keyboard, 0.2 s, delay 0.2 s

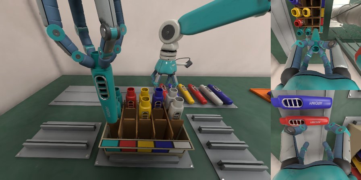R 121 232 371, 0 100 -2, -72 -1 -69, 64, tips 0 -39 123, 39 0 123, 0 39 124, -40 0 123. L -54 39 146, 1 100 1, 69 0 -73, 16, tips 0 15 123, 16 0 122, 0 -14 123, -14 0 123. Base. Head 0 34. Camera 305, 0 56 83, 100 0 0

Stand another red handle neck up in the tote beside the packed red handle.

R> d1 f2 x2 thumb 0 2 0 index -3 0 1 middle 0 -3 0 ring 3 0 1 L> f2 x15 thumb 0 0 -1
